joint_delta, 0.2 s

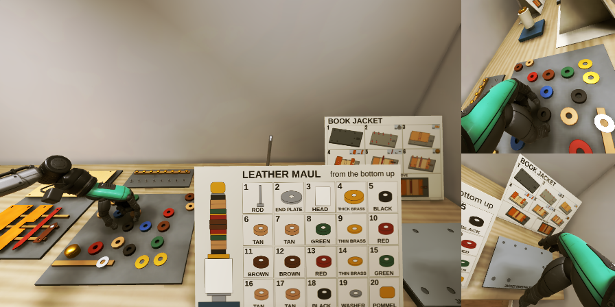R joints 88 110 -55 128 -92 78 -144, 379 -425 251, 0 0 -100, 97 -26 0, 96, tips 15 -12 123, 21 106 124, 4 106 125, -13 107 122, -28 104 102. L joints 89 74 -92 85 125 -63 -55, 494 346 35, -16 -9 -98, -54 84 1, 25, tips 15 -19 124, 15 -74 125, 7 -44 74, -10 -40 66, -22 -39 59. Torso joints 229. Base. Camera 158 6 465, 87 6 -49, 7 -100 -1

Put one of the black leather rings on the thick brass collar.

L494498499497501505495497t500499500i500501500m500500500r500500500l500500500 B500500500
